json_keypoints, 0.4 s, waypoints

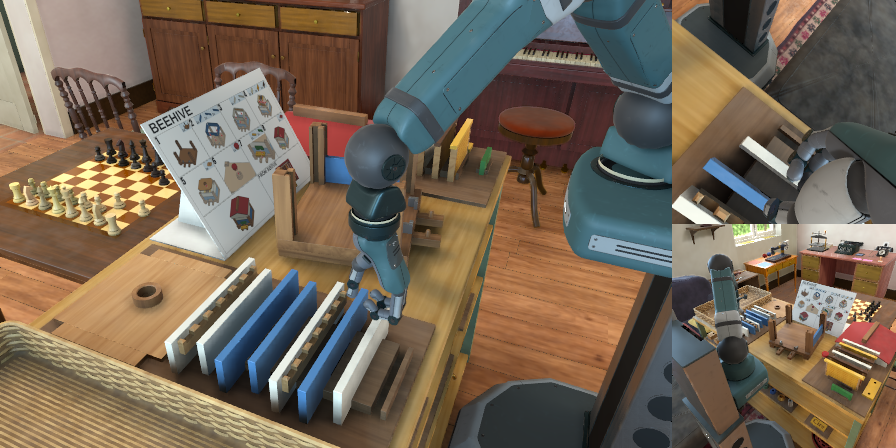R 414 415 124, 60 -6 -80, -80 6 -60, 9, tips 17 45 122, 23 67 96, 5 70 102. Base. Camera 192 964 611, 35 -77 -53, -91 -42 0
{"arm": {"points": [342.2, 421.8, 219.7, 425.3, 414.2, 132.2, 402.0, 416.0, 114.8], "thumb": [16.6, 44.5, 122.2], "index": [22.7, 67.5, 96.2], "middle": [4.8, 70.0, 101.6]}, "base": [0.0, 0.0, 0.000]}

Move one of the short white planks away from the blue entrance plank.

{"arm": {"points": [324.0, 454.6, 198.0, 407.8, 457.1, 110.9, 384.5, 456.3, 93.3], "thumb": [16.5, 44.8, 122.1], "middle": [4.8, 70.1, 101.6]}, "base": [0.1, 0.0, 0.000]}
